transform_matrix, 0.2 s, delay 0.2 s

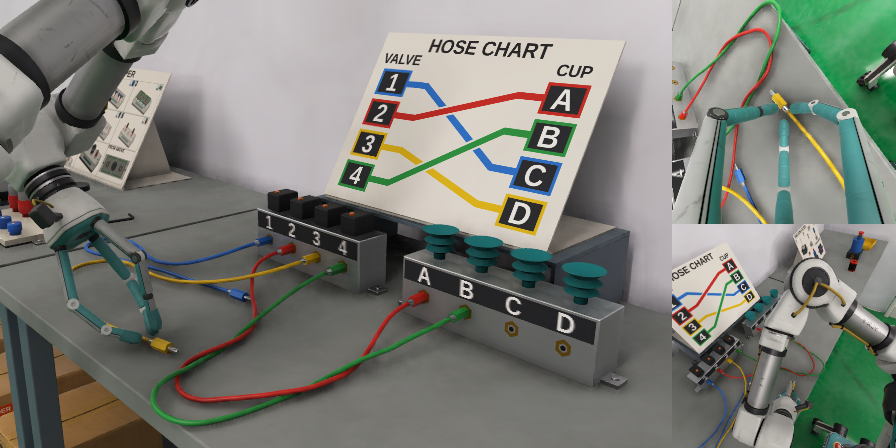R 400 -57 843, 20 -63 -75, -22 72 -66, 19, tips 0 -16 200, 14 8 199, -14 8 200. Base. Camera -21 -803 1230, 69 67 -29, 70 -71 1
matrix: -0.955 -0.224 0.196 0.400 -0.297 0.719 -0.629 -0.057 0.000 -0.658 -0.753 0.843; gripper: 0.019; thumb: 0.000 -0.016 0.200; index: 0.014 0.008 0.199; middle: -0.014 0.008 0.200
base: 0.000 0.000 0.000

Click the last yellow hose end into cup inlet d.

matrix: -0.955 -0.224 0.196 0.400 -0.298 0.720 -0.627 -0.057 -0.001 -0.657 -0.754 0.835
